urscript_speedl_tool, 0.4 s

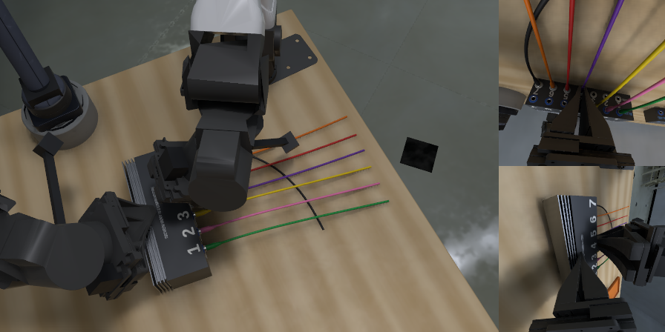R -155 585 226, 62 72 32, 63 -69 35, 0. L -91 623 254, -51 84 -18, 33 1 -94, 5. Camera 643, -4 90 44, 100 4 0

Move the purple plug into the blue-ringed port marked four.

speedl(in_tool([0.000, 0.000, 0.000, 0.00, 0.00, 0.00]), a=5) # right
rq_move(255) # right
speedl(in_tool([0.006, 0.000, -0.004, 0.00, 0.01, 0.00]), a=5) # left
rq_move(255) # left
